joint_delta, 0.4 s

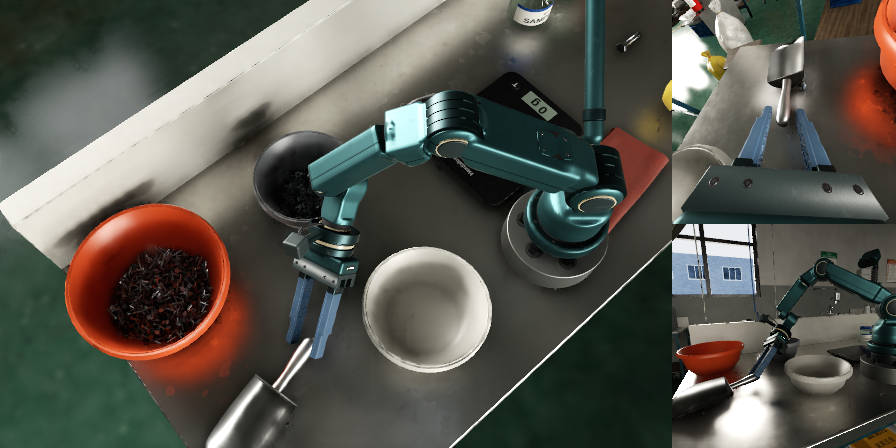R joints -4 51 87 74 53 80, 353 193 37, 19 78 -60, 80 -47 -36, 35. Camera 263 419 936, 7 -41 -91, -100 -9 -3

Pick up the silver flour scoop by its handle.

R478534480524479492499
